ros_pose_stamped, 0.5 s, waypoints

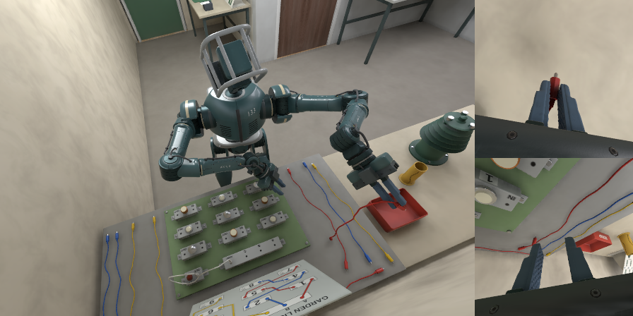R 408 130 160, 32 57 -76, -87 49 0, 30. L 651 343 458, 86 38 -34, 7 57 82, 12. Base. Camera 825 -59 1005, -60 2 -80, 16 98 -9
right_pose: {position: {x: 0.4083, y: 0.1299, z: 0.1598}, orientation: {x: -0.472, y: 0.810, z: 0.176, w: 0.302}}
right_gripper: {position: 0.0303}
left_pose: {position: {x: 0.6514, y: 0.3431, z: 0.4578}, orientation: {x: 0.258, y: 0.776, z: 0.386, w: 0.426}}
left_gripper: {position: 0.0120}
base: {forward: 0.0000, left: 0.0000, turn_left: 0.000}

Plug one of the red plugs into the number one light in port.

right_pose: {position: {x: 0.4084, y: 0.1300, z: 0.1601}, orientation: {x: -0.472, y: 0.810, z: 0.176, w: 0.302}}
left_pose: {position: {x: 0.6367, y: 0.3179, z: 0.4845}, orientation: {x: 0.258, y: 0.776, z: 0.386, w: 0.427}}
left_gripper: {position: 0.0000}
